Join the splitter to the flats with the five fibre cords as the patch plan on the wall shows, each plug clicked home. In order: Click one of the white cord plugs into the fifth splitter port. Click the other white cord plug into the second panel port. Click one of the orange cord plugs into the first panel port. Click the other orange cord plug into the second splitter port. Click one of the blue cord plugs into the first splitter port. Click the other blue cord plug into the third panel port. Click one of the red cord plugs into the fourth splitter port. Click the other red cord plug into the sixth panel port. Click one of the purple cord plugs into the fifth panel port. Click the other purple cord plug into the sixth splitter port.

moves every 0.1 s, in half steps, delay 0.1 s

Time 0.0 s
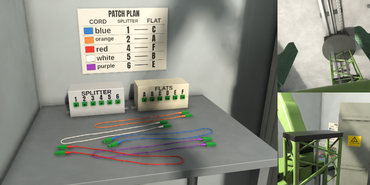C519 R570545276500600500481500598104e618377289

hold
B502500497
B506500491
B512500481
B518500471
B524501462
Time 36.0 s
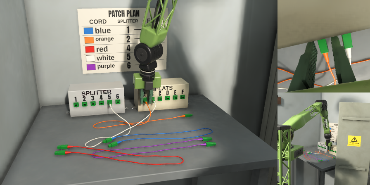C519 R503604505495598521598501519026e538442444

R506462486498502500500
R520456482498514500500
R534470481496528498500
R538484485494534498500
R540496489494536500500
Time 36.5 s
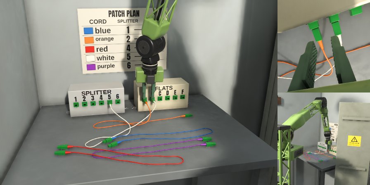C519 R507596502498598520600501508026e540434441

R540504493494536500500
R540504493494536500500
R538504493494536500500
R538506493494536500500
R538506493494536502500
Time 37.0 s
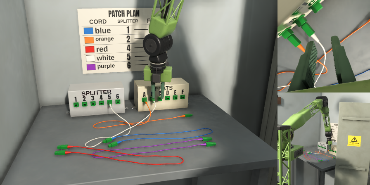C519 R518596499503599514597501475026e545432443

R538504493494536502500
R538504493494536502500
R536506493494536502500
R536506493494534502500
R538504493496534504500
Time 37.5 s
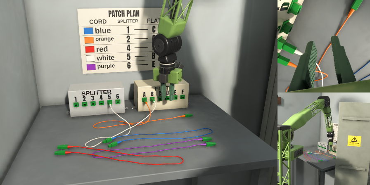C519 R528598497505600507582500443026e550432446

R538504493496536504500
R536504493496536504500
R534506493496536504500
R536504493496536504500
R532504493496532504500
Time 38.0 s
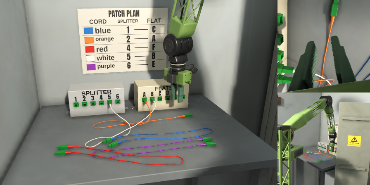C519 R538599496503600502559500419026e558431450

R526504495498526502500
R520504498498520502500
R514502498498514502500
hold
R502500500500502500500
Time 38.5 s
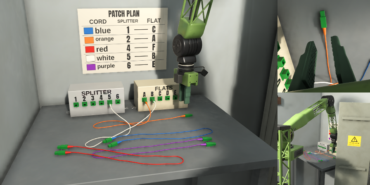C519 R544600494500600500539500408026e563431452

R500500500
hold
R500502500
R506516502500506500500
R514532504500514500500
R516548504500516500500
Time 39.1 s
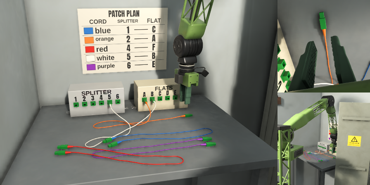C519 R545601494500600500537500407026e563432453

R514554502502514500500
R508552502502508500500
R502542502
R500530500
R500520500500500500500
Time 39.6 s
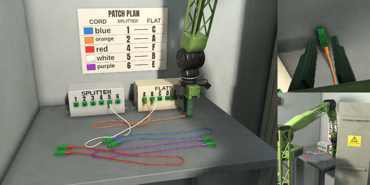C519 R548614495500600500527500404026e563442458

R500510500
R500504500
hold
R500500500500500500474
hold
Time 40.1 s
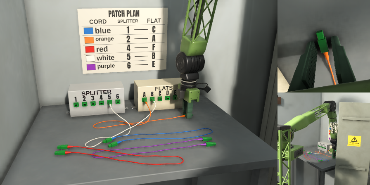C519 R548617495500600500527500404026e563445459

R500502500
hold
hold
hold
hold
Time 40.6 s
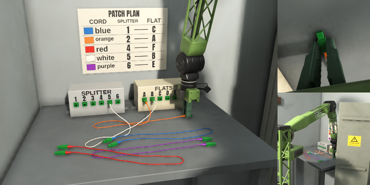C519 R548617495500600500527500404011e563445459

hold
R500478500
R498452500
R490424498500496500500
R476414497500492500500
R446432491500480500500
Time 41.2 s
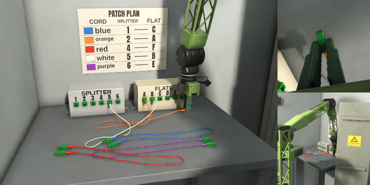C519 R547608495500600500528500404011e564437456

R418460486500470500500
R400484484498464500500
R398494484498462500500
R398500484500462500500
R398502484500462500500
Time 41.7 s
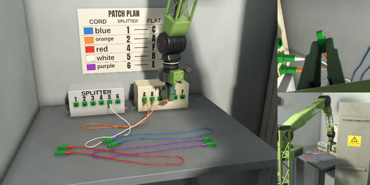C519 R525597492500600500553500415011e551431446

R398500484500462500500
R398498484500462502500
R398498484500462502500
R398500484500464502500
R398500484500464500500
